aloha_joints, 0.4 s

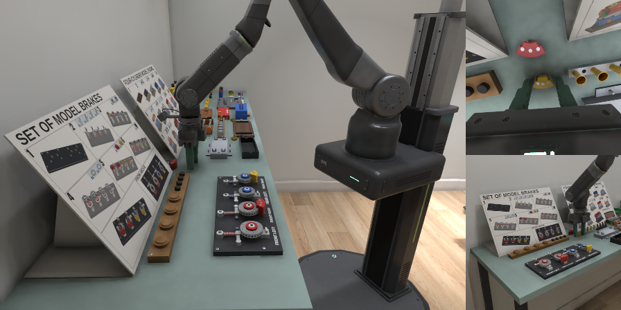R joints 18 54 80 0 46 15, 559 -232 17, 0 0 -100, -54 -84 1, 41. Torso joints 472. Base. Camera 825 612 405, -40 -83 -38, -90 43 0
[0.314, 0.941, 1.390, -0.008, 0.810, 0.263, 0.37, 0.472, 0.000, 0.000, 0.000]

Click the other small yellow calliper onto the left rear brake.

[0.313, 0.928, 1.388, -0.007, 0.826, 0.264, 0.00, 0.472, 0.000, 0.000, 0.000]
